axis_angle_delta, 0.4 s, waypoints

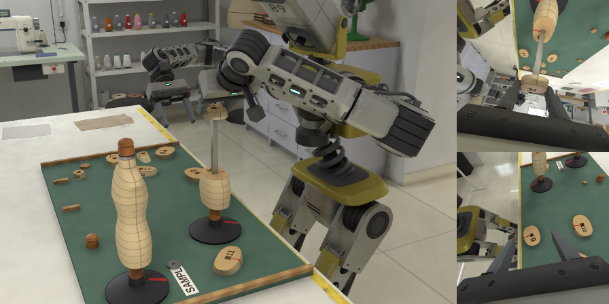R 328 -222 160, 0 74 -67, 100 0 0, 71. L 403 131 304, -8 -74 -67, 99 -10 0, 48. Base. Camera 874 1023 613, -46 -81 -38, -87 49 0

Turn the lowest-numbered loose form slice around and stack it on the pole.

right position: 0.0 0.0 0.0
left position: 0.0 0.1 -8.1; rotation: -0.74 -0.30 0.60 0.1; gripper: 3.8
